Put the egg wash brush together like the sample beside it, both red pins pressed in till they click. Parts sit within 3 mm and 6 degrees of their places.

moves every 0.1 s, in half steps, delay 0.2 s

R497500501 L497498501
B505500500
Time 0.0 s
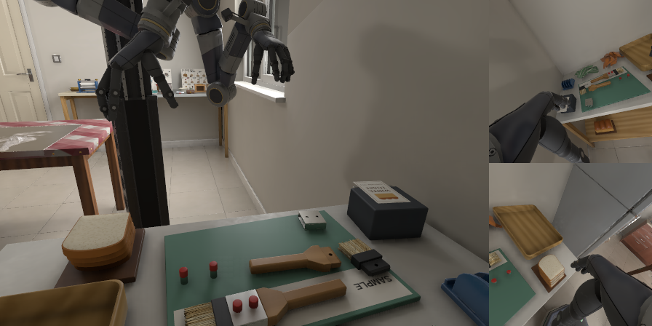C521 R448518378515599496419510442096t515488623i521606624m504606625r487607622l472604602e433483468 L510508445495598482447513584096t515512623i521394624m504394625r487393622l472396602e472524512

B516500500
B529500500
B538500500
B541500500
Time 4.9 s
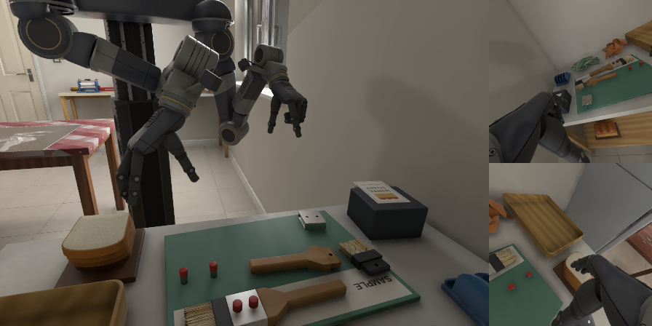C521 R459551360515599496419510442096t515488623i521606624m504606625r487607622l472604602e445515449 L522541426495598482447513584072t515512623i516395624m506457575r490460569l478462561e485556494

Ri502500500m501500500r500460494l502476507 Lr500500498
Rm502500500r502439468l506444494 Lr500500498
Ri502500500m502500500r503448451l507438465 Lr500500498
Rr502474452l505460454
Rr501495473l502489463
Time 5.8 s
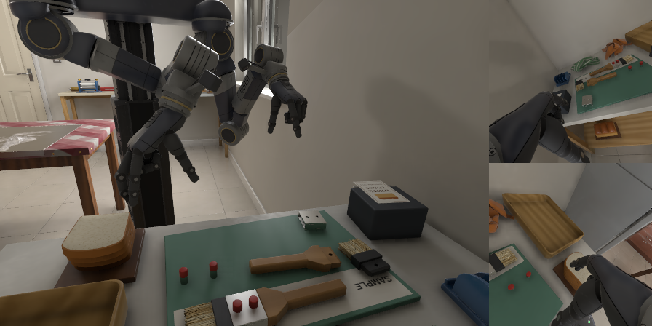C521 R459551360515599496419510442096t515488623i524605624m506606625r490540567l478538562e445515449 L522541426495598482447513584071t515512623i516395624m506457575r490460566l478461560e485556494

R541508494495476497500t500515501i500488500m500488500 L511518462500512507500t500492501i500509501
R564512486490464497500t500513500i500490499m500488500 L517530440500518512500t500488502i500511502m500500499r500500499l500500499
R579516484488454493500t500513500i500489500m500488500 L523538425500522512500t500497500i500501500
R587520482489450491500t500512500i500490500m500488500e495512497 L525542417499524513500
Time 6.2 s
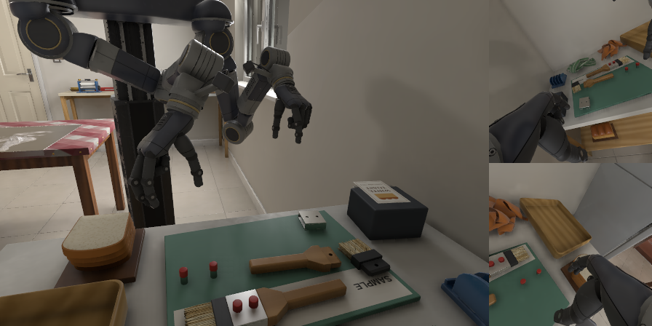C521 R469553358517598495431508429071t515504624i524588625m506591625r490540566l478539559e444517449 L524545418488598484454509588053t515501625i515407626m506457575r490460566l478461560e492554494

R592520482489448491500t500505500i500495500m500495500e498508492 L526542413501524514500
R590518481488448488500t500503500i500497500m500495500 L526542413501526514500
R590518481490448485500t500507499i500495499m500496499 L525544415502526513500
R591518479492448486500t500499500i500499500m500499500 L522548418502524513500r500500501
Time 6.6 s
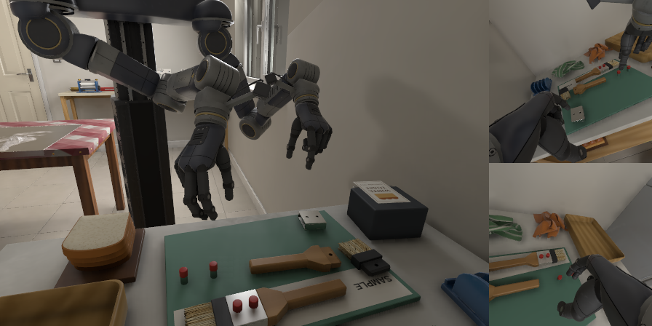C521 R490557354526597495464505407052t515513624i524579625m506581625r490540566l478539559e443520447 L530555400474596489472504596053t515500624i515406625m506457574r490460566l478461559e508547490

R589520478492448486500t500510499i499495500m500495499r500500499 L518556429501520510500
R587524479493448484500t500498500i500502500m500500501r501500500 L514562448500514507500e525482461
R573536482496456486500t500499500i500502500 L507554469500508504500
R551550488499470490500r500500501e505506459 L503540488499504502500
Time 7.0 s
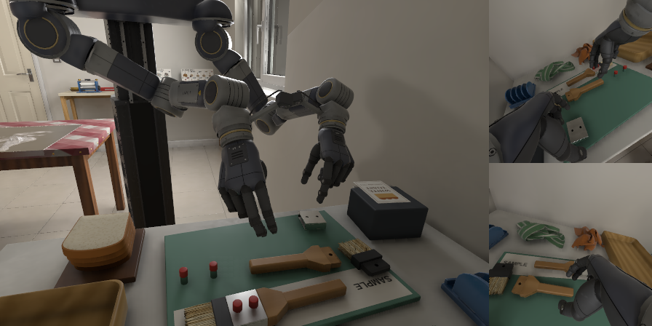C521 R511562350536593503504502400041t515520624i523575625m506577625r490540566l478539559e445521439 L535567384465594496487500599053t515500624i515406625m506457574r490460566l478461559e518541479

R527548493500482493500m500501500e500506472 L499522497498502499500
R511536497 L497508501
R500520500
hold
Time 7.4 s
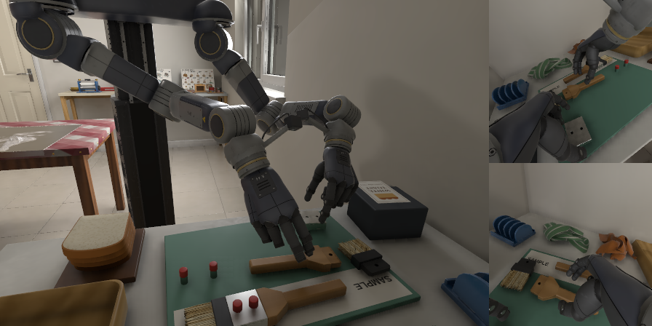C521 R519572349539592508519501402048t515516624i524578625m506579626r490540566l478539559e445523432 L535573383464593496489500599053t515500624i515406625m506457574r490460566l478461559e518542478

hold
L497498501
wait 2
R495496501 L495496501
hold
R496498500
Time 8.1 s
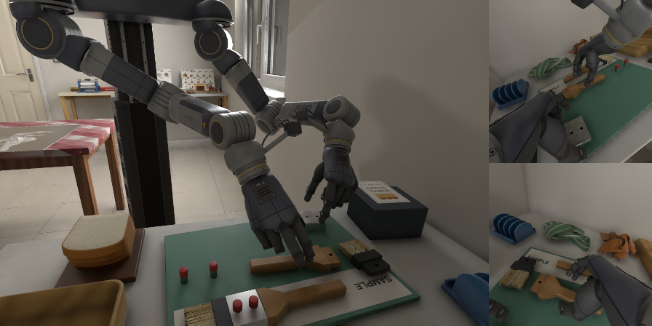C521 R519573348539592508519501402048t515516624i524578625m506579626r490540566l478539559e445523432 L535573383464593496489500599053t515500624i515406625m506457574r490460566l478461559e518542478

hold
hold
R497512501t500506500i500494500m500494499 L497512501t500493500i500507500
R497526501t500512500i500488500m500488499 L498526499t500487500i500513500
R497532501t500512500m500488500 L498532499500502500500t500487500i500513500
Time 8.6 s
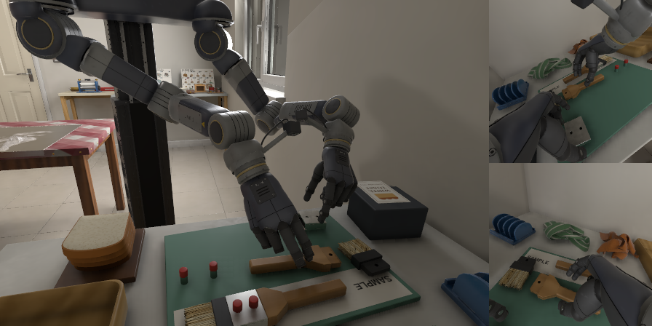C521 R519573348539592508519501402048t515516624i524578625m506579626r490540566l478539559e444524432 L535573383464593496489500599053t515500624i515406625m506457574r490460566l478461559e517542478

R499530502t500510500i500488500m500489500 L498530499t500488500i500513500
R499520502t500509500i500490500m500490500 L497518501t500496500i500505500
R497506501t500508500i500495500m500495500 L497506501t500504500i500501500
Rt500499500i500499500m500501500 Lt500495500i500506500r500500499
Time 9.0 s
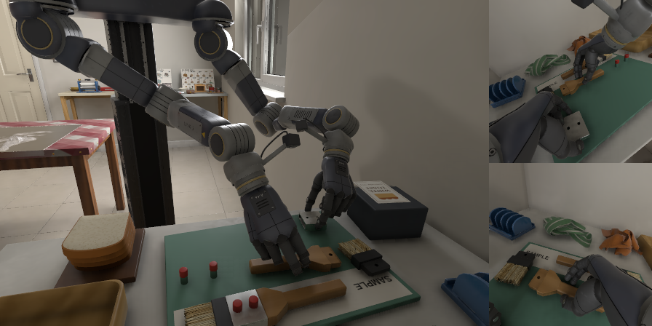C521 R519580348539592508519501402021t515528624i524564625m506565625r490540566l478539559e443526431 L535580382464593496490500599032t515486624i515421625m506457574r490460566l478461559e516543477

R496504502500500500500t501507497i499497498m500498498r500500498l501501499 Lt500486498i501514498m500500497r500500497l501500497
Rt501514495i498492497m500494497r500500497l501501497 Lt501478497i502520496
Rt502520494i498491497m500491497 Lt501480497m500500497r500500497
Rt502518494r500500497 Lt501478497i502521496m500500497r500500497l501499498
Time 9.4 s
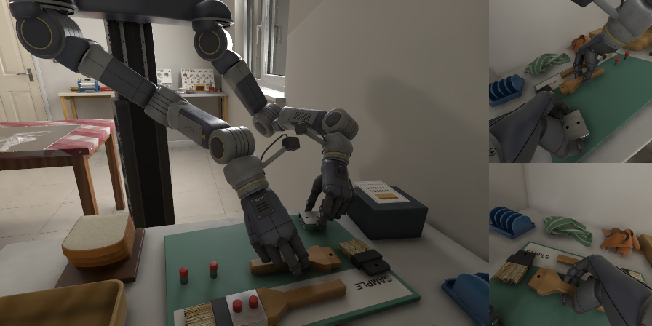C521 R519580348540591508519500402019t515529624i524563625m506563624r490540565l479539559e443526431 L535581382464593496490500599031t515486624i515423625m506457572r490460565l479461558e516543477

R495500504t502518494i499490497r500500497l500500498 Lm500500497r500500497l501499498
R486500508500498500500l500500498 Lm500500497r500500497l501499498
R473500514500494500500m499491497r500500497l500500498 Lm500500497r500500497l500500498
R453502526502488501500r500500497l501501498
